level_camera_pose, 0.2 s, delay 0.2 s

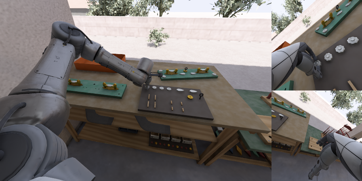R 613 227 82, 0 100 0, 49 0 87, 104, tips 9 -10 133, 25 112 135, 7 113 135, -11 113 131. L 81 457 612, 0 100 0, -18 0 -98, 10, tips 17 -32 122, 18 -70 123, 7 -47 73, -11 -44 64. Base. Head 29 39. Camera 481, 0 63 78, 100 0 0
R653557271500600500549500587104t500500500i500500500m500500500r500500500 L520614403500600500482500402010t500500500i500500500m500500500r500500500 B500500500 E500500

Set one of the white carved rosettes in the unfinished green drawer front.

L520609403500600500482500402007t500498499i500503499m500499499 E499500
